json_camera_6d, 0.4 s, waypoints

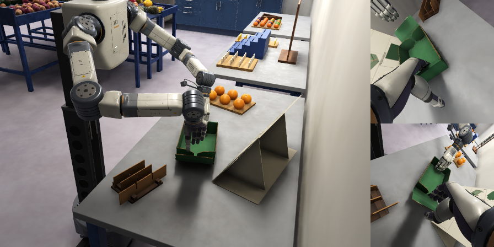R 15 76 1123, -6 91 41, 16 -40 90, 40, tips 15 19 125, 21 74 125, 4 74 125, -13 75 122, -28 77 109. L 58 5 1486, -3 83 56, 16 -55 82, 96, tips 15 12 123, 21 -106 124, 4 -107 125, -13 -107 122, -28 -104 102. Base. Camera 1624, 4 -87 -50
{"right": {"position": [0.015, 0.076, 1.123], "rotation": [-0.986, -0.115, 0.120, 0.156, -0.399, 0.904], "gripper": 0.040, "thumb": [0.015, 0.019, 0.125], "index": [0.021, 0.074, 0.125], "middle": [0.004, 0.074, 0.125], "ring": [-0.013, 0.075, 0.122], "little": [-0.028, 0.077, 0.109]}, "left": {"position": [0.058, 0.005, 1.486], "rotation": [-0.987, -0.114, 0.117, 0.161, -0.550, 0.819], "gripper": 0.096, "thumb": [0.015, 0.012, 0.123], "index": [0.021, -0.106, 0.124], "middle": [0.004, -0.107, 0.125], "ring": [-0.013, -0.107, 0.122], "little": [-0.028, -0.104, 0.102]}, "base": [0.000, 0.000, 0.000]}

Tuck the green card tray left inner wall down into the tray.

{"right": {"position": [0.014, 0.112, 1.095], "rotation": [-0.986, -0.115, 0.120, 0.156, -0.400, 0.903], "gripper": 0.039, "thumb": [0.015, 0.020, 0.124], "index": [0.021, 0.074, 0.125], "middle": [0.004, 0.074, 0.125], "ring": [-0.013, 0.075, 0.122], "little": [-0.028, 0.077, 0.109]}, "left": {"position": [0.051, 0.028, 1.453], "rotation": [-0.989, -0.044, 0.143, 0.143, -0.554, 0.820], "gripper": 0.096, "thumb": [0.015, 0.012, 0.123], "index": [0.021, -0.106, 0.124], "middle": [0.004, -0.107, 0.125], "ring": [-0.013, -0.107, 0.122], "little": [-0.028, -0.105, 0.102]}, "base": [0.000, 0.000, 0.000]}
